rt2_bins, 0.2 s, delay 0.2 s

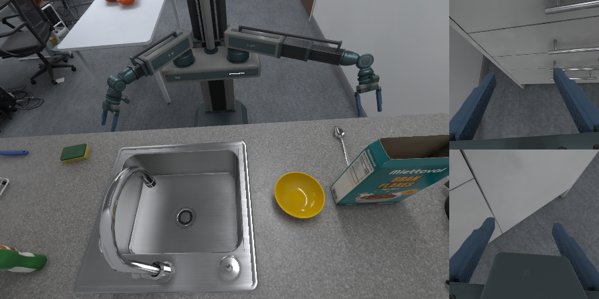R 498 -550 41, 51 -44 -74, -65 -76 0, 80. L 506 793 49, 68 19 -70, 10 -98 -16, 80. Camera 1213 125 836, -55 -6 -83, 1 100 -7

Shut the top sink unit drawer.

1 128 128 128 128 128 128 0 128 128 128 128 128 128 1
